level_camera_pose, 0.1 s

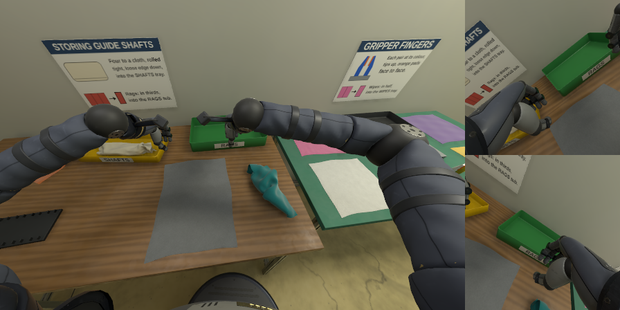R -10 367 433, -10 99 12, -12 -13 98, 26, tips 15 26 125, 21 68 126, 4 67 126, -13 68 122, -27 70 109. L -234 367 412, 9 99 13, 0 13 -99, 26, tips 15 -26 124, 21 -67 125, 4 -67 125, -12 -68 122, -28 -70 109. Base. Head 3 46. Camera 1369, 0 72 69, 100 0 0
R498592358490599512488487598026t500500500i500500500m500500500r500500500l500500500 L441592353509599513500513401026t500500500i500500500m500500500r500500500l500500500 B500500500 E500500

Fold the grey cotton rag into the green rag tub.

Ri500501500 L442592353509599513500513401026 B502500525
